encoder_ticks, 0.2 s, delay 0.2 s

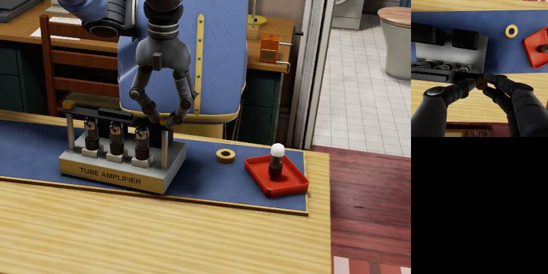R joints 133 22 -109 105 -77 37 93, 682 -24 190, 0 1 -100, 21 98 1, 14, tips 0 -19 175, 15 19 177, -15 18 177. Torso joints 452. Camera 1725 33 725, -87 3 -49, 1 100 5
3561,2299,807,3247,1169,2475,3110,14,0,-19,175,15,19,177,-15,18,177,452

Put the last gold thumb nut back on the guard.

3555,2301,816,3249,1159,2468,3580,0,0,-9,172,15,7,173,-15,10,174,453
